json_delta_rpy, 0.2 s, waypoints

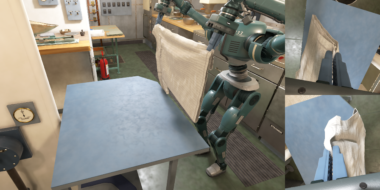R 489 -307 1276, 33 -1 -94, -94 0 -33, 4. L 489 313 1277, 34 -1 -94, 94 0 34, 4. Base. Camera 966 920 1490, -24 -82 -52, -96 29 0

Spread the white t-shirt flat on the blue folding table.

{"right": {"position": {"x": 14.4, "y": -1.2, "z": -12.0}, "rotation": {"roll": 0.2, "pitch": 0.4, "yaw": 0.0}, "grip": 0.06}, "left": {"position": {"x": 14.6, "y": -0.1, "z": -12.0}, "rotation": {"roll": 0.1, "pitch": 0.2, "yaw": -0.5}, "grip": 0.00}, "base": {"forward": 0.0, "left": -0.1, "turn_left": 0.0}}
